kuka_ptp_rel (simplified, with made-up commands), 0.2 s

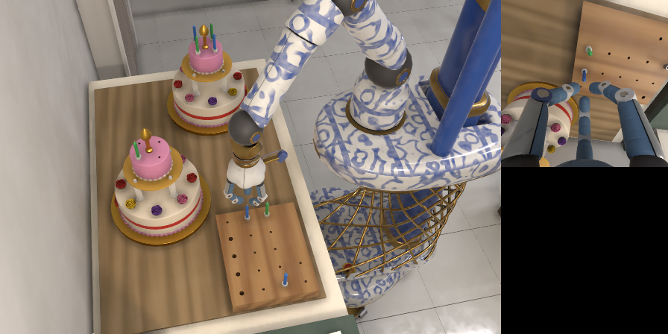R joints -23 29 2 113 -2 39 -45, 446 176 150, 0 0 -100, 32 95 0, 17, tips 0 -17 146, 15 9 147, -14 8 147. Torso joints 534. Base. Camera 580 899 1217, -12 -60 -79, -98 19 0

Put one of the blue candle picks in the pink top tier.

PTP_REL {A1 -0.01, A2 1.51, A3 -0.01, A4 0.10, A5 -0.15, A6 -1.57, A7 0.12}
GRIP(17.6)
